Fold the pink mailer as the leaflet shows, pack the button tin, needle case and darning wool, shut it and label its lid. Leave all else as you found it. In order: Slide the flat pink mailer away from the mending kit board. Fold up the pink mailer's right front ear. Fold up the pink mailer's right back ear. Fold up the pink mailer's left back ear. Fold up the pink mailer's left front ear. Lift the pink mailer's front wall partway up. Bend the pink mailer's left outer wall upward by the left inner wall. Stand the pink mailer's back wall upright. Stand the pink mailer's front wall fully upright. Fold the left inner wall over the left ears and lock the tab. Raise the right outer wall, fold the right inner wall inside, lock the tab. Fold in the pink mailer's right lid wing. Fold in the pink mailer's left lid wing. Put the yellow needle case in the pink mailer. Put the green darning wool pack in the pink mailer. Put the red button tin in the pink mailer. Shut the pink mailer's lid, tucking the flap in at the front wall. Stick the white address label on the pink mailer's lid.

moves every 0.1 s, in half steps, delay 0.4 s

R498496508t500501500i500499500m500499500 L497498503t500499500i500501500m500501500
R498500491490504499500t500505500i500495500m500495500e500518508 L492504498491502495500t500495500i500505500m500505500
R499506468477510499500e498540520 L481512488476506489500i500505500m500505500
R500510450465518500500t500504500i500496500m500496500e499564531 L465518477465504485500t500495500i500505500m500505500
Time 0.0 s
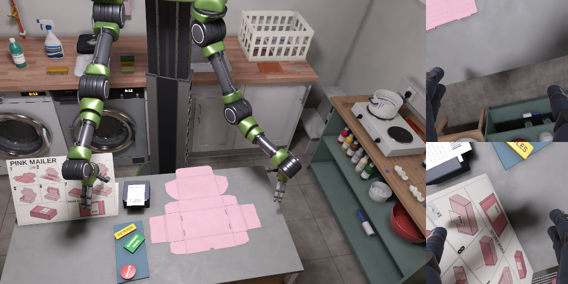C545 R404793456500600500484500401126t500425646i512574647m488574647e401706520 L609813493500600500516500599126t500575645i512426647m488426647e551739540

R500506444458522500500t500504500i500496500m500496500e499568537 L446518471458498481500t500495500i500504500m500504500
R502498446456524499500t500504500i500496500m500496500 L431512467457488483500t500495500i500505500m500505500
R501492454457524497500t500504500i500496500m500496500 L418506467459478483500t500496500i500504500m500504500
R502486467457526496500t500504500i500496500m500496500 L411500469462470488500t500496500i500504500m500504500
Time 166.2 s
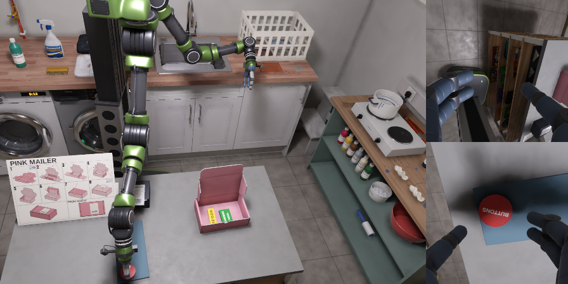C545 R447821392500600500481500598076t500452645i512546646m488546646e444743493 L579779648502590456514456411061t500540646i512462647m488462647e492742665

R497516501
R496534501
R496548499500502500500
R496552499
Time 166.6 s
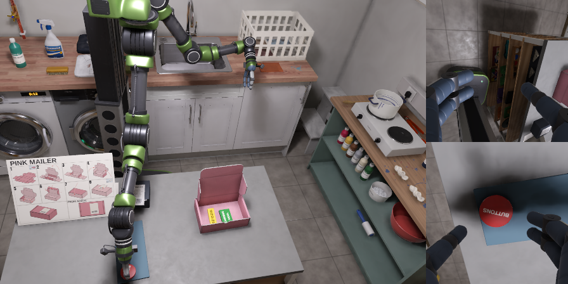C545 R447821392500600500481500598076t500452645i512546646m488546646e444743493 L579779648502590456514456411061t500540646i512462647m488462647e492742665

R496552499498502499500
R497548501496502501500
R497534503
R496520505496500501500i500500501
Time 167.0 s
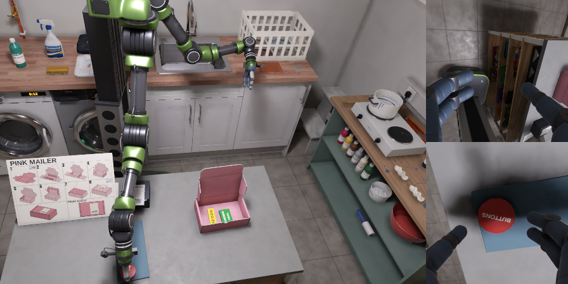C545 R447828392500600500481500598076t500452645i512546646m488546646e444741490 L579779648502590456514456411061t500540646i512462647m488462647e492742665

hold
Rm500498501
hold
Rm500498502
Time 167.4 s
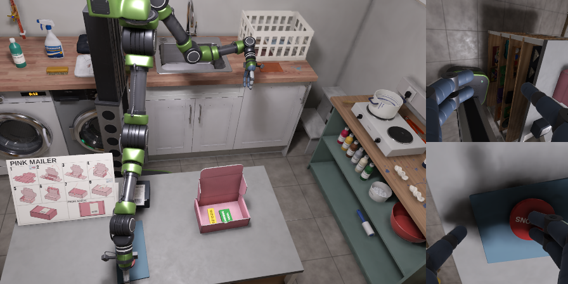C545 R447832392500600499482501598078t500452645i512547646m488548645e444738486 L579779649502589455514456412061t500540646i512462647m488462647e492742665

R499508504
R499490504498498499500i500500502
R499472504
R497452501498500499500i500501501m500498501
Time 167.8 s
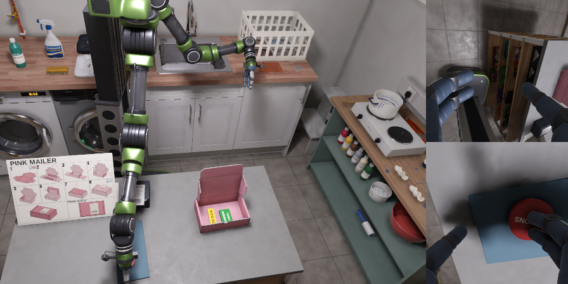C545 R447832392499600500482500598078t500452645i512546646m488548646e444738486 L579779649502589455514456412061t500540646i512462647m488462647e492742665

R497450503501500498500i500500499m500500499
R499464504m500501499
R498482506
R499492502500500500500
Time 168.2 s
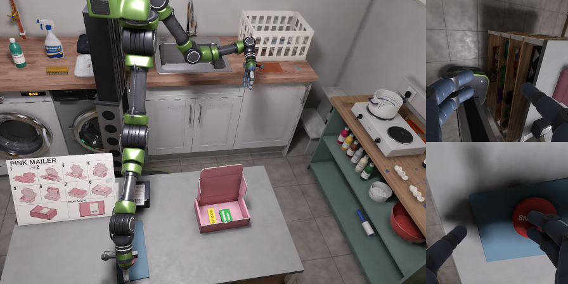C545 R446829391500600500482500598077t500452645i512547648m488546647e444740489 L579779648502590456514456411061t500540646i512462647m488462647e492742665

hold
hold
R495494515500488500500
R492488529498476499500
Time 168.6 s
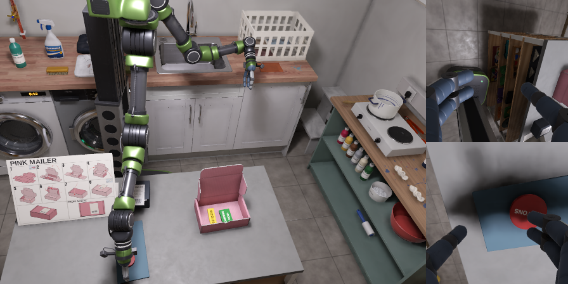C545 R446824392500600500482500598077t500452645i512546647m488546647e444741491 L579779649502590456514456411061t500540646i512462647m488462647e492742665

R489484543498466499500
R487484546500462500500
R487484546500460500500
R489484541500462500500
